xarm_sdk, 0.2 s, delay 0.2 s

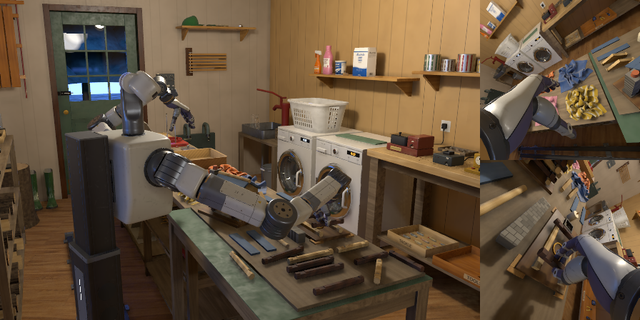R 648 -340 73, 22 -6 -97, 26 97 0, 13, tips 15 32 124, 24 61 125, 6 60 125, -10 43 56, -22 42 51. L 480 380 366, 0 0 -100, -100 0 0, 96, tips 15 12 123, 21 -106 124, 4 -106 125, -13 -107 122, -28 -104 102. Base. Camera -593 -1330 685, 62 75 -23, 77 -64 0
right.set_servo_cartesian([647.6, -340.1, 73.1, -179.9, 12.9, 165.1])
right.set_gripper_position(118)
right.move_thumb(15.3, 32.1, 124.0)
right.move_index(23.6, 60.7, 125.1)
right.move_middle(6.0, 60.2, 125.4)
right.move_ring(-10.1, 42.6, 56.0)
right.move_little(-21.9, 41.7, 51.2)
left.set_servo_cartesian([480.0, 380.1, 366.0, 180.0, -0.1, -89.9])
left.set_gripper_position(850)
left.move_thumb(15.1, 12.0, 123.1)
left.move_index(21.1, -105.6, 124.2)
left.move_middle(4.0, -106.2, 125.3)
left.move_ring(-12.6, -106.9, 121.5)
left.move_little(-28.2, -104.4, 102.2)
base.move(0.0, 0.0, 0.0)

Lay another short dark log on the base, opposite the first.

right.set_servo_cartesian([648.2, -340.0, 64.7, -180.4, 14.3, 166.2])
right.set_gripper_position(0)
right.move_thumb(16.0, 45.7, 120.2)
right.move_index(22.8, 55.7, 123.5)
right.move_middle(5.6, 52.6, 122.3)
right.move_ring(-10.6, 42.1, 56.4)
right.move_little(-21.2, 40.8, 51.9)
left.set_servo_cartesian([479.6, 380.1, 366.0, 180.0, -0.1, -89.9])
base.move(0.0, 0.1, 0.0)
